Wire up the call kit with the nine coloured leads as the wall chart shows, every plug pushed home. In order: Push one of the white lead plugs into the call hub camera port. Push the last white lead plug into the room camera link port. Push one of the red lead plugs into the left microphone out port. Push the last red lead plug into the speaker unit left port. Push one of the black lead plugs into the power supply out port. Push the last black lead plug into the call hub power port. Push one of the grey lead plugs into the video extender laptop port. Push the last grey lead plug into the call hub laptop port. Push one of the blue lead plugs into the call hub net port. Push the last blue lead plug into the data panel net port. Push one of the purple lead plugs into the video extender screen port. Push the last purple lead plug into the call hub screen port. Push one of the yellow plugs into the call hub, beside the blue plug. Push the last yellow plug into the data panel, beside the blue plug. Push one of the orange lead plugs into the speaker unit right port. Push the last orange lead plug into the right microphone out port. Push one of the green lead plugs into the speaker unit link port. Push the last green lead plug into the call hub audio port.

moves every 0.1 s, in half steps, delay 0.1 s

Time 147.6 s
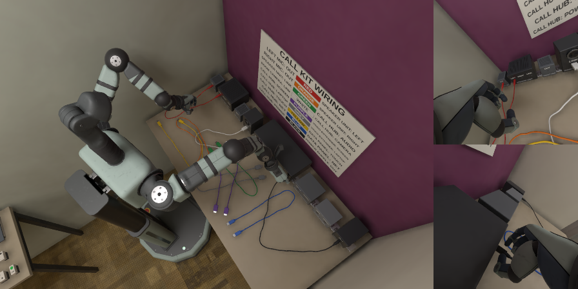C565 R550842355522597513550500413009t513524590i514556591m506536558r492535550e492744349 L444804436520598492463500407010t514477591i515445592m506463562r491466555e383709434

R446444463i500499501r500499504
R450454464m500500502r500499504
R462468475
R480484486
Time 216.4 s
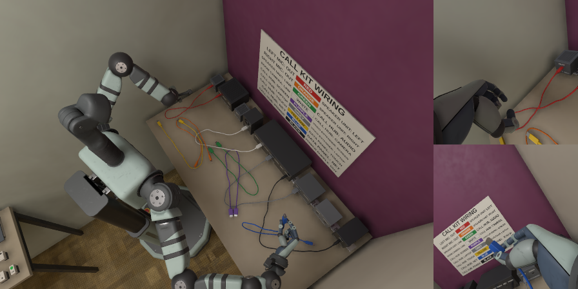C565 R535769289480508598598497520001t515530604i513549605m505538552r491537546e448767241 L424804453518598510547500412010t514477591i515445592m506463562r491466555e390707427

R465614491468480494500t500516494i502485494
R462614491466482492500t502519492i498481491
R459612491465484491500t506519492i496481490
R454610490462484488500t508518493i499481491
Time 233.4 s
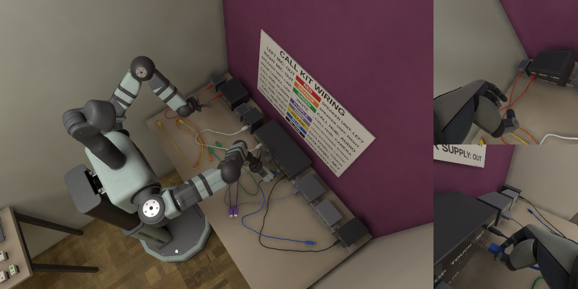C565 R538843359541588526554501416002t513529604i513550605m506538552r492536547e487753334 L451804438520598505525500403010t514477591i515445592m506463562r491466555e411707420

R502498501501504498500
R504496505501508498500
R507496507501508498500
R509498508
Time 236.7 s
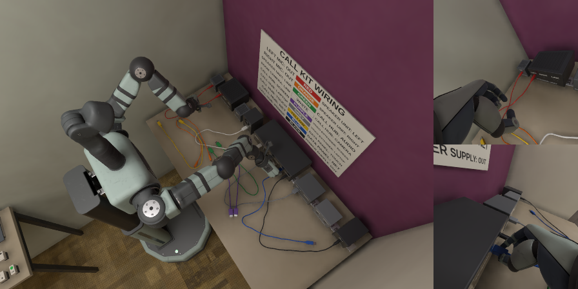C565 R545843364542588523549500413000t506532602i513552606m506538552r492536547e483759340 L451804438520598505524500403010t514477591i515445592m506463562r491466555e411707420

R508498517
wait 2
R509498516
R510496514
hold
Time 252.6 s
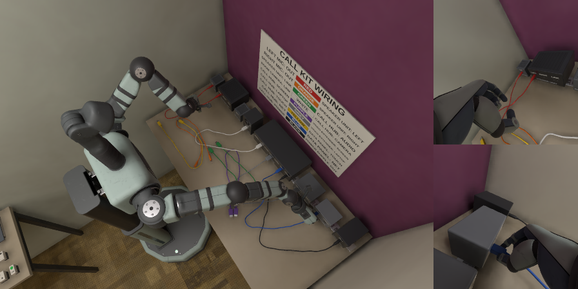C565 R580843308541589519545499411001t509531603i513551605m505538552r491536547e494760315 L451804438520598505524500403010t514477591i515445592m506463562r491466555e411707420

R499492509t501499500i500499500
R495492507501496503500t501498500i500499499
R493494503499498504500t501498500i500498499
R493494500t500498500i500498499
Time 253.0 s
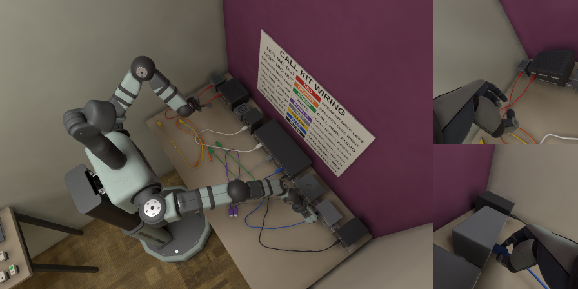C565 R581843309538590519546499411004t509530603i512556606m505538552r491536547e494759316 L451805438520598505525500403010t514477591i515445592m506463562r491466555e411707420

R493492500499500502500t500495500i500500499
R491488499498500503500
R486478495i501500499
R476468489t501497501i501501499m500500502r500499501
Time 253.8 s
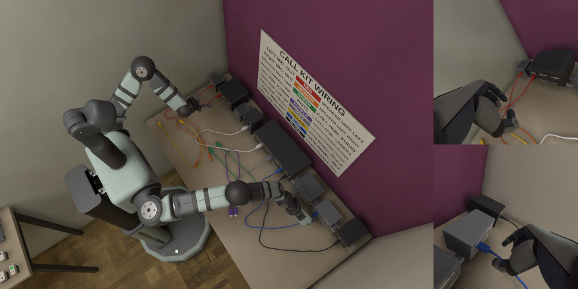C565 R570832306535590525550504413017t511519604i513561605m505536558r491534551e495739309 L451804438520598505525500403010t514477591i515445592m506463562r491466555e411707420

R397480509527460514500t501499500
R401494514525450517500
R408500517518442517500m500500501r500500501
R421500516511438512500
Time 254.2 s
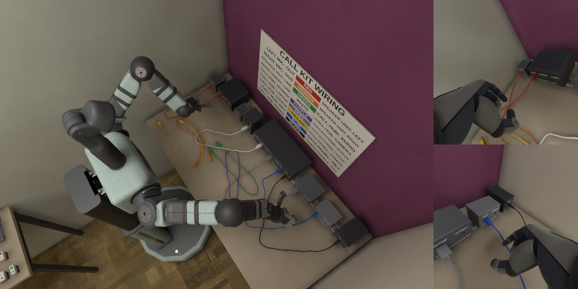C565 R548829309514586549573525436019t512517604i512562605m505536561r491534555e490721290 L451804438520598505525500403010t514477591i515445592m506463562r491466555e411707420

R431500516506434509500
R439500514503434507500
R447498514501434506500
R450498512501434503500
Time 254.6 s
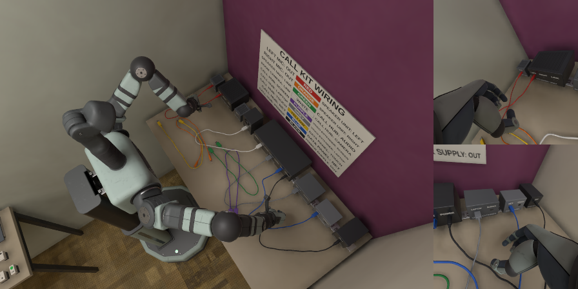C565 R533829313483584552592532478019t512517604i512562605m505536562r491534555e487719279 L451804438520598505525500403010t514477591i515445592m506463562r491466555e411707420

R455500513500436500500
R458500512499436497500
R458498512499436497500
R459498513499436497500
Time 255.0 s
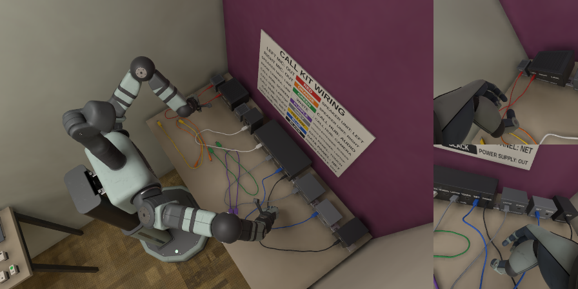C565 R523829315461584538592532524019t512517604i512562605m505536562r491534555e487719279 L451804438520598505525500403010t514477591i515445592m506463562r491466555e411707420

R460500512501436496500
R463500511502436497500
R466498511502436497500
R465498512505436496500
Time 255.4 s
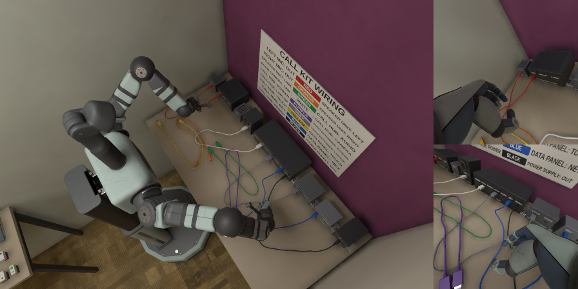C565 R515829317449584517571529564019t512517604i512562605m505536562r491534555e489721283 L451804438520598505525500403010t514477591i515445592m506463562r491466555e411707420

R465498512505436496500
R466500511504436498500
R465498512506436499500
R465498512506436499500
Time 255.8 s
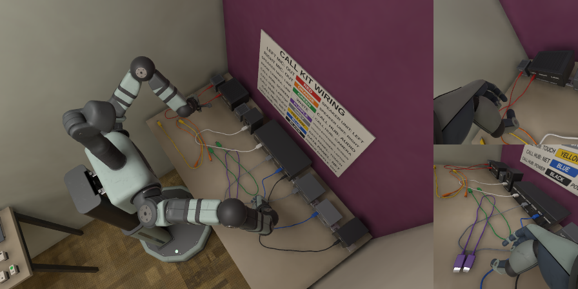C565 R508829319448585495532525591019t512517604i512562605m505536562r491534555e491723290 L451804438520598505525500403010t514477591i515445592m506463562r491466555e411707420

R466498511506436499500
R467500509507438500500
R467500509507438500500
R467498509506438502500
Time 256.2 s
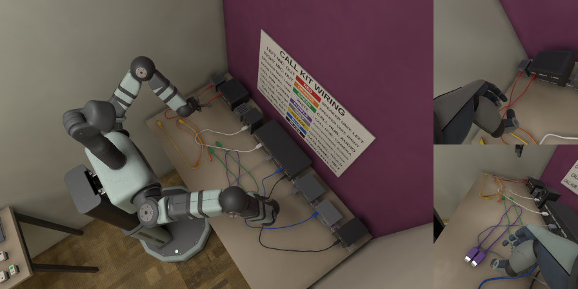C565 R501829320456586476486520597019t512517604i512562605m505536562r491534555e492725300 L451804438520598505525500403010t514477591i515445592m506463562r491466555e411707420

R467498509505436503500
R467502509507436505500
R467504509505436506500
R467508509504438505500
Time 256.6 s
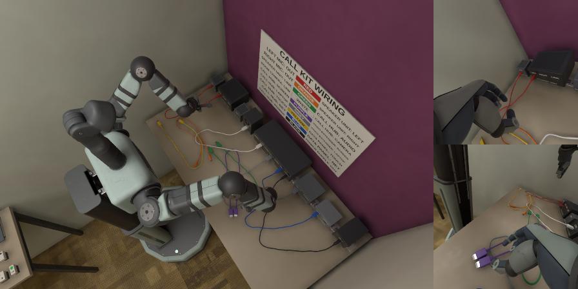C565 R495830322469587462441514580019t512517604i512562605m505536562r491534555e491728313 L451804438520598505525500403010t514477591i515445592m506463562r491466555e411707420

R467512509504438505500
R467516509503436507500
R468520507502438508500
R468524507502438508500
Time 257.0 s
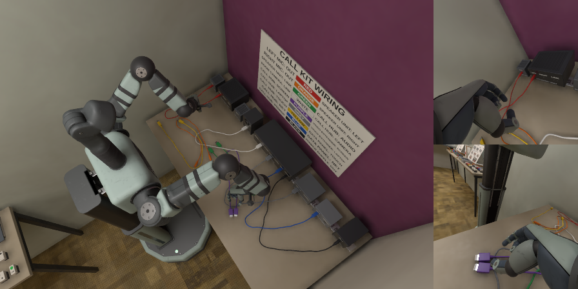C565 R489833323486587453410509544019t512517604i512562605m505536562r491534555e486732330 L451804438520598505525500403010t514477591i515445592m506463562r491466555e411707420

R469524506500440507500
R472522505500444507500
R478518504498456506500
R484512501499470504500
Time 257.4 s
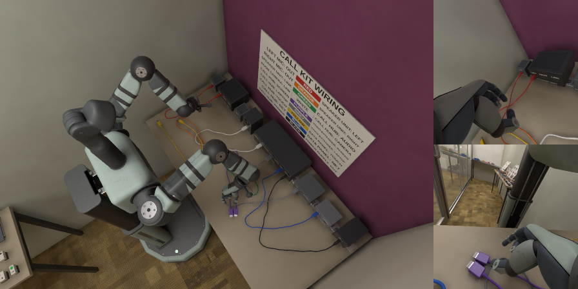C565 R484838324501587451400502501019t512517604i512562605m505536562r491534555e476739348 L451804438520598505525500403010t514477591i515445592m506463562r491466555e411707420

R491506499
R497502498500496500500
hold
R498498499
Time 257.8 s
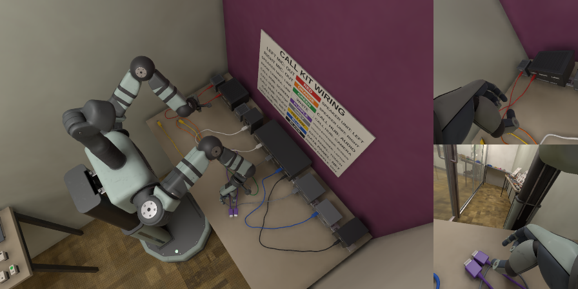C565 R483839325505587451400501492019t512517604i512562605m505536562r491534555e471741353 L451804438520598505524500403010t514477591i515445592m506463562r491466555e411707420

R497500498
R490512486
R483526471
R480536465e508522496
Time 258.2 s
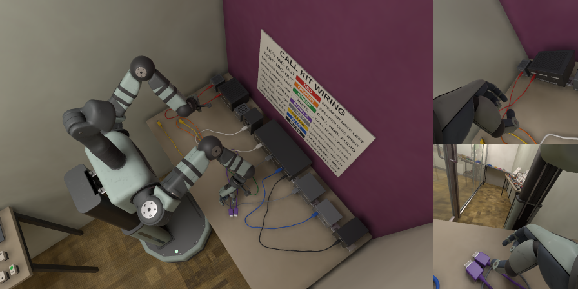C565 R482841323505587451400501492019t512517604i512562605m505536562r491534555e471742353 L451804438520598505525500403010t514477591i515445592m506463562r491466555e411707420

R482542466e514524490
R489536478
R494524491
R493512495
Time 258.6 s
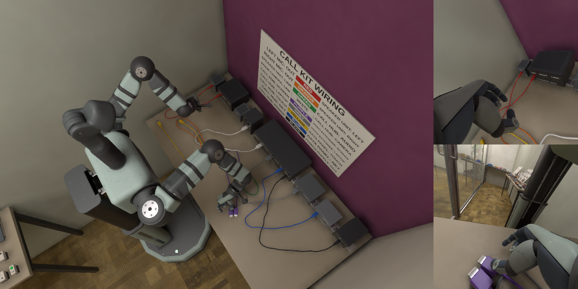C565 R479849317505587451400501492019t512517604i512562605m505536562r491534555e473747352 L451804438520598505524500403010t514477591i515445592m506463562r491466555e411707420

R490506493
R484506484
R479504478t498501501e503498499
R477504477e504496498
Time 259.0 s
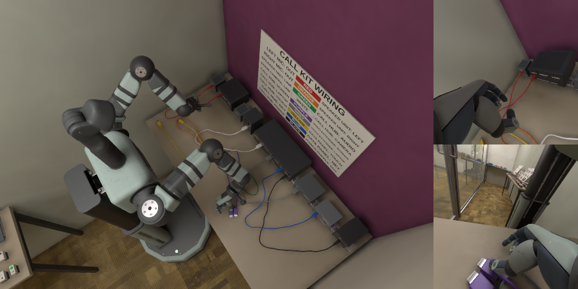C565 R477850315506587450400502492022t515515604i512562605m505536562r491534555e472748353 L451804438520598505525500403010t514477591i515445592m506463562r491466555e411707420

R478504480e505498496
R481502485t496504500e505498496
R491496489e507494493
R501478503t500501499e503478495
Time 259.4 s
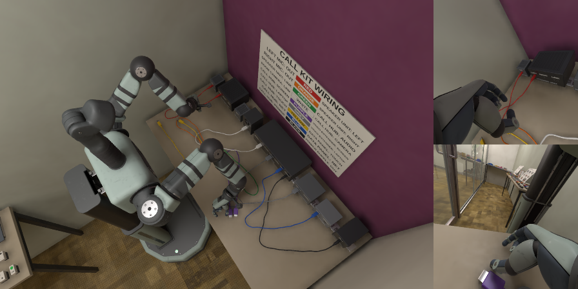C565 R473850312506587451400502491020t512516605i512562605m505536562r491534555e472747353 L451804438520598505525500403010t514477591i515445592m506463562r491466555e411707420

R507462515e504460491
R512454532e503450488
R520452545t501499500e503456488
R518464537
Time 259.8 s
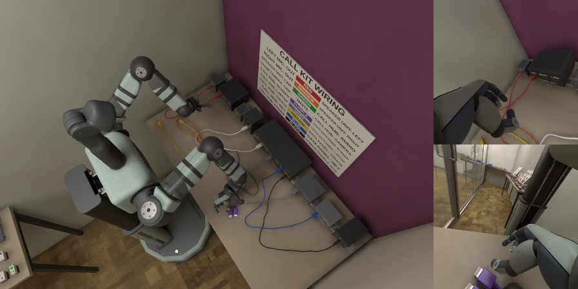C565 R476842317505587451400501492019t512517604i512562605m505536562r491534555e472739351 L451804438520598505524500403010t514477591i515445592m506463562r491466555e411707420

R509482518
hold
R500498500
hold
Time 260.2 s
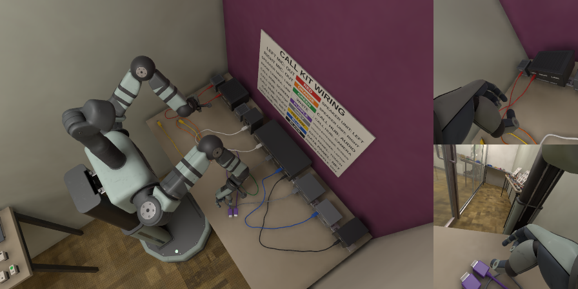C565 R478839321505587451400501492020t513517604i512562605m505536562r491534555e472734350 L451804438520598505525500403010t514477591i515445592m506463562r491466555e411707420

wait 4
R498500499
hold
hold
R504510483500502500500t500501500i500499500
R508522467500504500500t500503500i500497500
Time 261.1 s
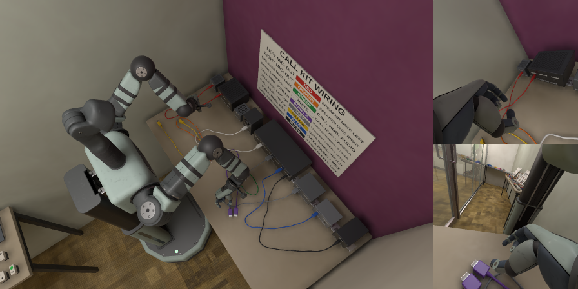C565 R478839321505587451400501492020t513517604i512562605m505536562r491534555e472735350 L451804438520598505525500403010t514477591i515445592m506463562r491466555e411707420

R514536451500506500500t501510498i501490498m500500499r500500498
R517544446500508500500t500501500i500499500m500501501r501500500
R510544461r500500501
R504538481500502500500r500500501
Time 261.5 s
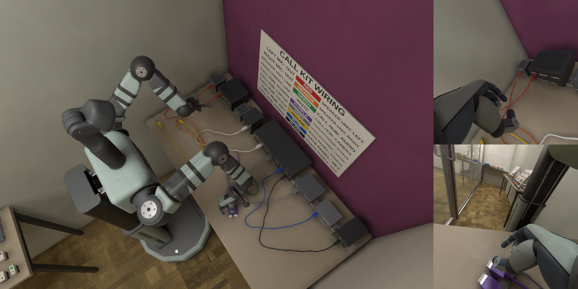C565 R481846311502587450400501496011t513522603i513556604m505536561r492534554e478742346 L451804438520598505524500403010t514477591i515445592m506463562r491466555e411707420

R501526496
R499516504500500500500
R499506512
R503502514
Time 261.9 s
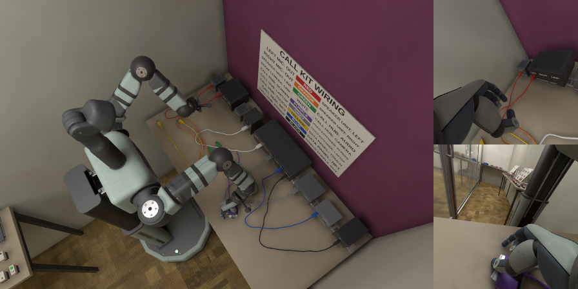C565 R482852309501586450400500497017t513519604i513560605m505537563r492534555e480748344 L451804438520598505525500403010t514477591i515445592m506463562r491466555e411707420

R509502511t499499500
R514502507
R509502508
R502502511
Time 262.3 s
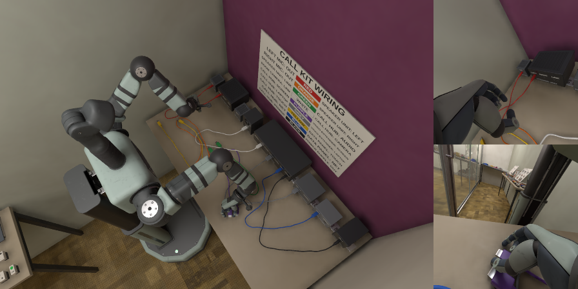C565 R484852312501586450400500497018t513519604i513561605m505537563r492534555e481749343 L451804438520598505525500403010t514477591i515445592m506463562r491466555e411707420

R497502515
R495500518t498499501
R493500522t497499501
R495500521i499501501
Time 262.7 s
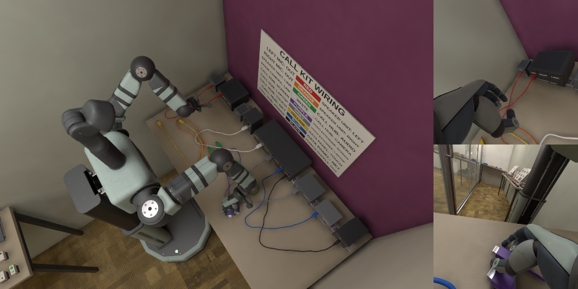C565 R484852314501586450400500497018t514518604i513560605m505537563r492534555e481748343 L451804438520598505525500403010t514477591i515445592m506463562r491466555e411707420

R496502517
R497502512
R496502509t496500499i499501500
hold
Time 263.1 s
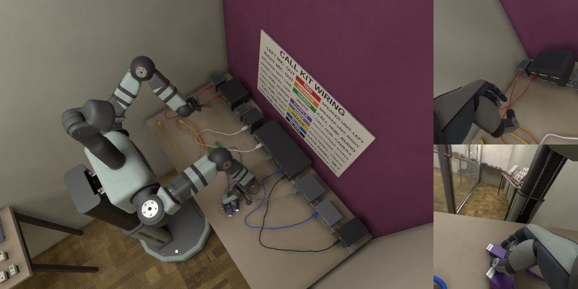C565 R483852317502586450400500497018t514517605i513560606m505537563r492534555e480748344 L451804438520598505524500403010t514477591i515445592m506463562r491466555e411707420

hold
hold
hold
R499500502t499503500i499496500
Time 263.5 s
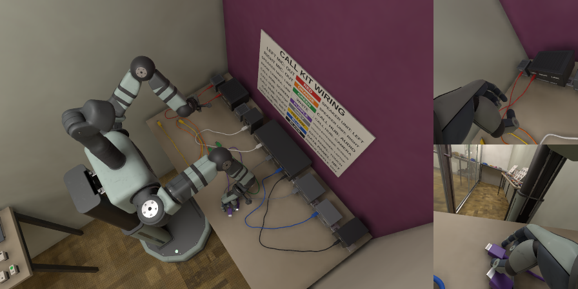C565 R483852318501586450400500497018t513518604i513560606m505537563r492534555e480748344 L451804438520598505525500403010t514477591i515445592m506463562r491466555e411707420

R499496502t500505500i500494500
hold
Rt500505500i500493500
R497498498t500504500i501494500
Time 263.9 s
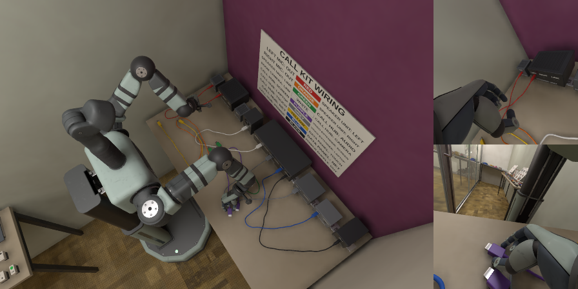C565 R483852318502587450400500497012t513521604i513555606m505537563r492534555e480748344 L451804438520598505525500403010t514477591i515445592m506463562r491466555e411707420

Rt500500499i500498499
Rt501510497i502489496m500499498r500500499
Rt502521493i503480491m500500497r500500497
Rt503528489i505474488
